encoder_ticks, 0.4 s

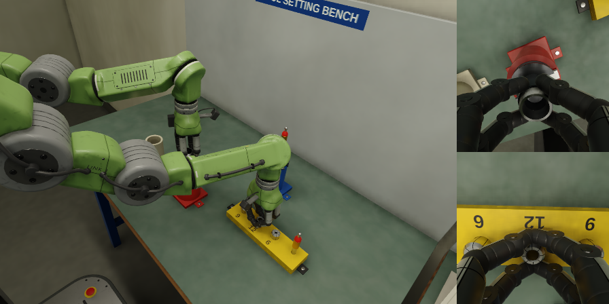R joints 20 20 22 47 145 108 36, 557 -369 39, 0 0 -100, 0 100 0, 0, tips 19 -4 146, 18 3 146, -18 4 146, -18 -3 146. L joints -38 17 51 33 135 127 -124, 493 -124 171, -2 1 -100, -45 -89 0, 5, tips 22 10 144, 18 -12 145, -18 -9 143, -18 13 145. Torso joints 806. Base. Camera 89 -655 712, 58 53 -62, 70 -71 5
2271,2281,2295,2580,3703,3272,2458,0,19,-4,146,18,3,146,-18,4,146,-18,-3,146,1616,2243,2625,2424,3580,3499,633,5,22,10,144,18,-12,145,-18,-9,143,-18,13,145,806,0,0,2048

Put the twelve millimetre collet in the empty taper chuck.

2271,2282,2295,2580,3702,3272,2458,0,18,13,136,18,-23,129,-18,-23,130,-18,23,129,1619,2222,2616,2449,3599,3479,666,0,18,-6,136,18,14,130,-18,13,131,-18,-14,130,806,0,0,2048
